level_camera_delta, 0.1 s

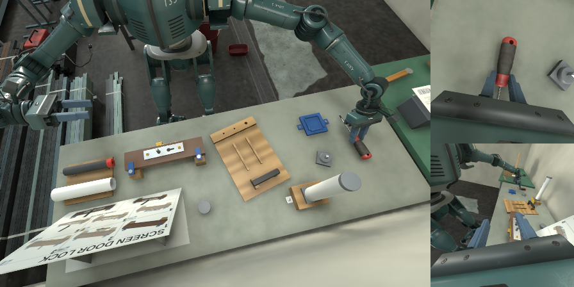R -398 473 313, 92 29 25, 35 -38 -85, 56. L 532 713 311, 14 87 -47, -96 1 -26, 26. Base. Camera 740, -3 92 38, 100 3 0

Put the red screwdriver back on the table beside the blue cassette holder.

R500500500 L500506500500500500474 B500500500
